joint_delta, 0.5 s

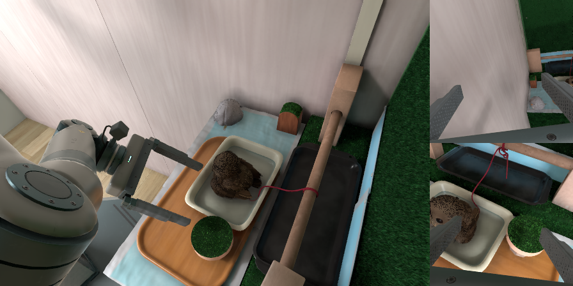R joints 12 82 -76 141 -9 -100 -44, 309 -557 1007, 44 -66 -61, -83 -56 0, 128. L joints 61 39 -23 144 -108 77 24, 501 72 1459, 54 -78 -32, -84 -53 -13, 128. Torso joints 917. Camera 167 -841 1528, 41 50 -77, 68 -73 -11

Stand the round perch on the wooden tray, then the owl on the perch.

R569376551473581375444500 L501500501502500501502500
